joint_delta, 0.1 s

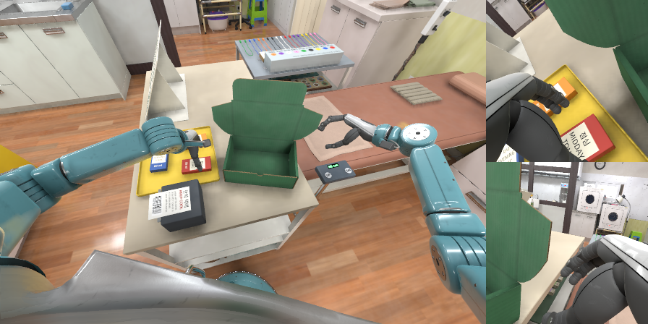R joints 46 25 -19 65 89 -60 -26, 619 -171 115, -3 67 -74, 86 39 33, 53, tips 15 13 124, 21 81 125, 4 81 126. L joints 42 51 -51 121 27 -83 81, 483 239 73, 1 -17 -99, -92 -38 6, 87, tips 15 5 124, 21 -97 126, 4 -98 125. Torso joints 288. Base. Head 12 54. Camera 147 15 553, 57 12 -81, 21 -98 0

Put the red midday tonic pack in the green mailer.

R481471513505498549565499t500501500i500500500m500500500 L511481459485438453472501t500500500i500500500m500500500 B500500500
